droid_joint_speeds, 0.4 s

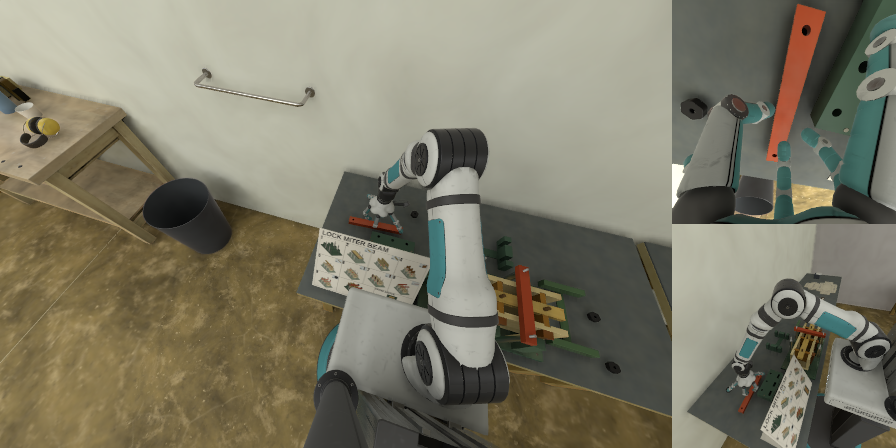R joints -19 55 95 2 29 -124, 580 182 72, 1 2 -100, -78 63 1, 46, tips 0 -32 147, 112 -36 129, 18 25 147, -18 25 147, -113 -37 129. Torso joints 820. Base. Camera 8 207 949, 48 14 -86, 29 -96 0

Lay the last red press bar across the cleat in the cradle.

[-0.01, 0.04, -0.04, -0.07, 0.02, -1.13, 0.70, 0.000, 0.000, 0.000, 0.000, 0.000, 0.000, 0.000, 0.000, 0.000, 0.000, 0.000, 0.000, 0.000, 0.000, 0.000, 0.000, 0.000, 0.000, 0.000]
